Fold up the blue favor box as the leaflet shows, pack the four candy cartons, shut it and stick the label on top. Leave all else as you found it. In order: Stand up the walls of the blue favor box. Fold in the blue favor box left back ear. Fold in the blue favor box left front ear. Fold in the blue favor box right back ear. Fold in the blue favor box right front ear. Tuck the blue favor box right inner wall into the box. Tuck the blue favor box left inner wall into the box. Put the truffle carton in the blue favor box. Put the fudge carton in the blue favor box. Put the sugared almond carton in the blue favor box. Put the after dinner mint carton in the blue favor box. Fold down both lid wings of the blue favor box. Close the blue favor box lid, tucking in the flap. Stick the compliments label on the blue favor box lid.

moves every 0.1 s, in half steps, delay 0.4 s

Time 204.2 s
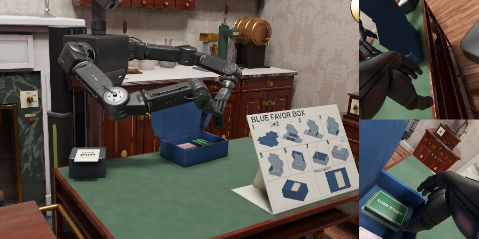C515 R529610635496599514579494561061t512503605i518576605m503576605r489576602l477578591e443581600 L546610699503600504557495582045t512489604i518432605m503431606r489432602l477430592e507553767

B520547424
B520547423
B520544427
B518540434
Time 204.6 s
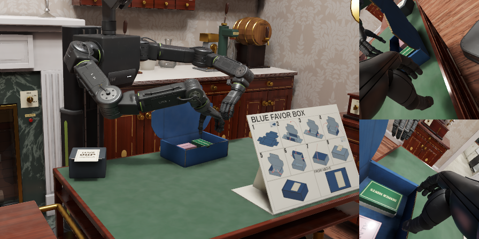C515 R528610626498599515588495547061t512503605i518576605m503576605r489576602l477578591e438581604 L555610686504600503570495571045t512489604i518432605m503431606r489432602l477430592e526553759

B515534444
B511527456
B507519470
B503509485
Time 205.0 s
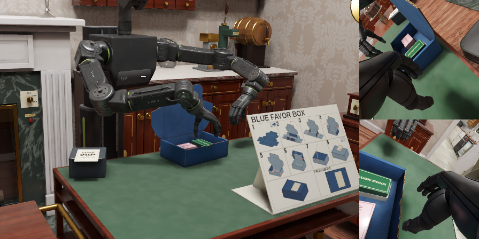C515 R524610614501599515596495527061t512503605i518576605m503576605r489576602l477578591e430581612 L563610667504600503584495555045t512489604i518432605m503431606r489432602l477430592e550553744

R494498501
hold
hold
hold
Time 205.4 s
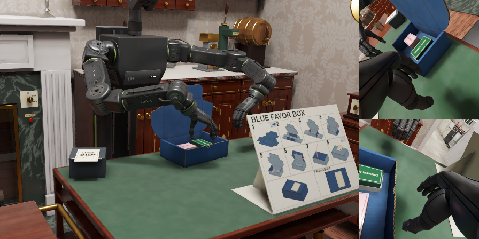C515 R521610607503599514599495516061t512503605i518576605m503576605r489576602l477578591e427581617 L566610656504600502589495544045t512489604i518432605m503431606r489432602l477430592e563553733

hold
hold
hold
hold
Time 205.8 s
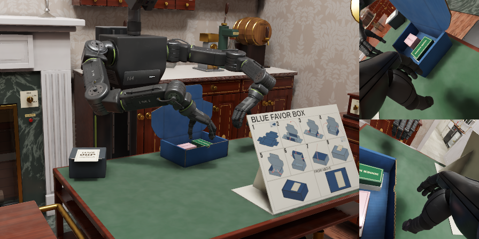C515 R520610607503599514599495516061t512503605i518576605m503576605r489576602l477578591e426581617 L565610656505600502589495544045t512489604i518432605m503431606r489432602l477430592e564553732

R475486505504504498500t500504500i500496500m500496500r500496500l500496501 L479480505500484507500t500495500i499505500m500505499r500504500l500504500
R449470506505510496500t500509500i500490500m500490500r500490500l500490501 L461460507500466514500r500505500l500505500
R418452509510514492500t500511500i500488500m500488500r500488500l500488501 L443440512500450522500t500495500m500505500r500505500l500505500
R397440511513518492500t500510500i500489500m500489500r500489500l500490500 L432428514499440526500t500496500i500504500m500504500r500504500l500504500
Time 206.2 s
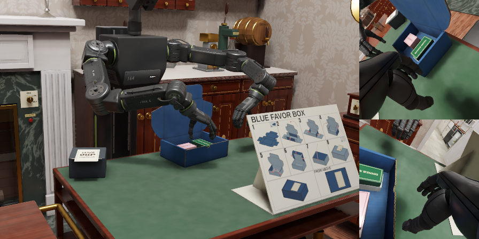C515 R520610607503599514599495516061t512503605i518576605m503576605r489576602l477578591e426581617 L565610656505600502589495544045t512489604i518432605m503431606r489432602l477430592e564553732

R384434512516520491500t500505500i500495500m500494500r500495500l500497500 L428424516497436529500t501493499m500501500l500503500
R380432514517522490500t500503500i500497500m500497500r500497500l500498500 L426426519498434530500t500499500i500501500m500502500e506474582
R380432519518522491500t500503500 L430430527497434532500t500495500i500502500m500502500e502474589
R381432527518522491500t501505499i500496499m500498499 L432434538497432532500t501487497i500508499m500505499e495474594
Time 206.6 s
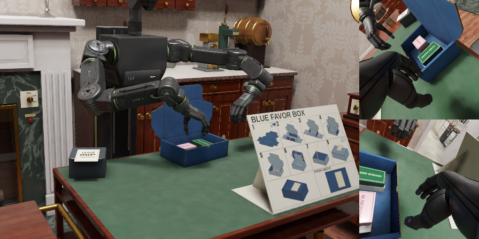C515 R513605608506598517599492511042t512512605i517566605m503566606r489565602l477566592e420581616 L560605657497600502580501559035t513484604i517437605m503436605r489437602l477435592e565552737

R383434543518522491500t500502500i500499500m500499500 L437440552497432532500t500499500i500501500m500501500e489480607
R388440556518522491500 L442448567498432530500t500505501e482484614
R399454569516522491500 L445458576500434532500i500496501e474490618
R414472574515518493500 L445470579498438530500e467498614
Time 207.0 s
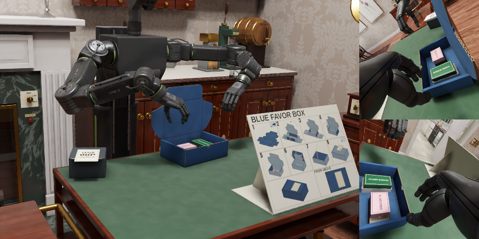C515 R495595610515596524599485498032t512516605i517561605m503561606r489561602l477563592e400581615 L549593660482598497554512584028t513480604i517440605m503439605r489439602l477437592e566548751

R447502566512512496500 L448498557497452525500
R477530550 L452528530497470518500
R500550534506502499500 L461552507
R510554524 L470558494
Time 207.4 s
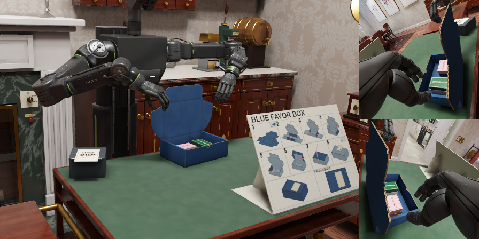C515 R478586619523593529597481484030t512518605i517560605m503560606r489561602l477563592e378575619 L539585669470594487517518597028t513481605i517440605m503440605r489439602l477437592e564545768

R509538516 L479542492
L487522498
R500506507
L496502502
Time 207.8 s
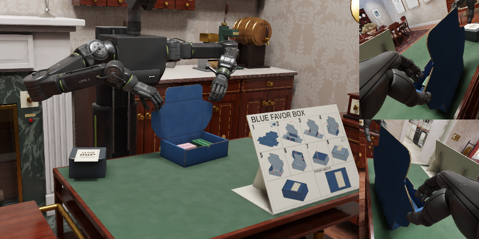C515 R474590627526591532596480479030t512518605i517560605m503560606r489561602l477563592e369573623 L532589674464591481498520598030t513482605i517440606m503440605r489439602l477437592e561546778

hold
hold
R501500503t500503500i500497500m500497500r500497500l500499500 L501500503500498500500t500496500i500504500m500502500r500503500l500503500
R502498504500502500500t500506500i500495500m500494500r500495500l500497500 L502498504502498501500t500494500i500506500m500505500r500505500l500505500
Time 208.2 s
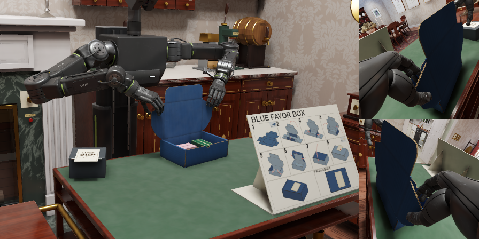C515 R475593628526591533596480479030t512518605i517560605m503560606r489561602l477563592e369575623 L530593673463591481498520598030t513482605i517440606m503440605r489439602l477437592e561547777

R502498504502504501500i500495500r500495500l500497500 L504498505502496501500t500494500i500506500l500505500
Rt500505500i500494500m500494500r500495500l500496500 L503498502t500495500i500506500m500505500r500505500l500505500
R500498500502504501500t500505500i500495500m500494500r500495500l500496500 L502498501503496499500t500496500i500502500m500505500r500505500l500505500
R500500500501506503500t500505500i500494500m500494500r500495500l500496500 L501500498503496499500t500495499m500505500r500505500l500505500
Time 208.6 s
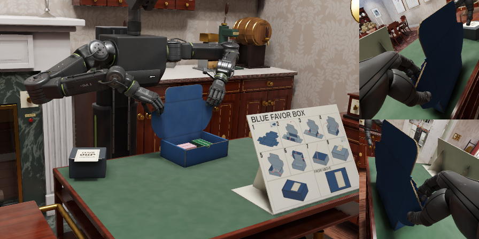C515 R476594628526591533596480479027t512519605i517559605m503559606r489559602l477563592e369575624 L530594673463591481498520598027t513480605i517441606m503441605r489440602l477439592e561547777

R501500498t500505500i500494500m500494500r500494500l500495500 L501500498503494499500t499495499m500505500r500505500l500505500
R501502498t500505500i500499500m500494500r500494500l500495500 L501502498t499496500m500505500r500505500l500505500
R505504496500498500500t500505500m500494500r500494500l500494500 L503504495500500500500m500505500r500505500l500505500
R507504493498492496500t500506498i500495498m500498499r500493500l500492500 L504504491496508499500t500497500m500505500r500505500l500505500
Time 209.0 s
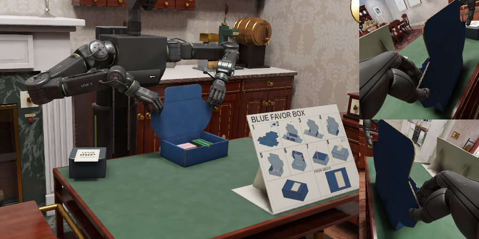C515 R476594628526591533595481477014t513526605i517553606m503551606r489553602l477558592e370575623 L531594674463591481496519598015t513474605i517446606m503447605r489446602l477445592e561547777

R514504490496484495500t501515494i500487496m500497498l500491500 L509502484494518498500t500495500m500505500r500505500l500505500
R518502488494474491500t503524488i499482493m501495496 L509502480491526496500t500499500i500502500m500500499r500503500l500503500
R524500487492466490500t503527486i499481492 L511500474487534494500t501492497i500506498m500500499
R528500488490460486500i499480491m500495497r500499500l500497499 L509500470486540493500t502482492i500511496m500502498
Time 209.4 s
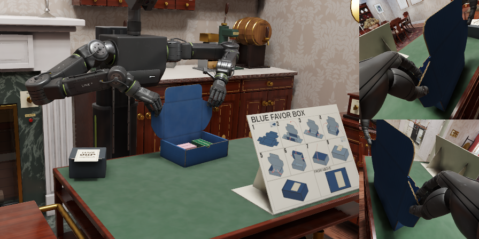C515 R477594628526591532595482476005t513530605i517551606m503544606r489546603l477552592e370576623 L532594673464591481494518598008t512470605i517446606m503453605r489452602l477451592e562547776

R532500488490452483500m500496498 L506500467483546493500t503473486i500515494m501506497
R536500491488448482500t501523488r500499500 L501500464480552494500t502476487i500513495
R539502496489444480500i502482492 L496500461477558494500t502475486i499513495e513526436
R542504500489440480500 L492500458477560494500m500504498
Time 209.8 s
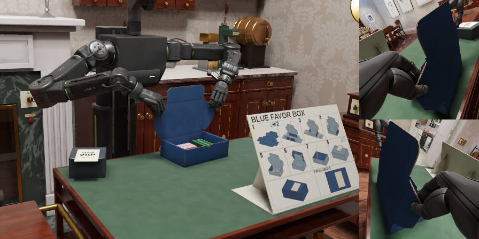C515 R479594626525591533597477489000t514535603i514548605m504541603r489542602l477544592e374578622 L533595670463591482509523597003t513468604i517449605m503455604r489456602l477455592e563548773

R540506501489438480500e588520486 L490502459477562494500t502477487m500507496
R541508504491438482500t500524488i500484493m500494497e587500480 L490506459479560495500t503478488i500510496m500509495
R539512503494442484500t500523488m500492496e582484477 L491510460482558497500m500510494r501505498
R540516499497446486500m501491495r501496498e580474475 L496514461487554501500
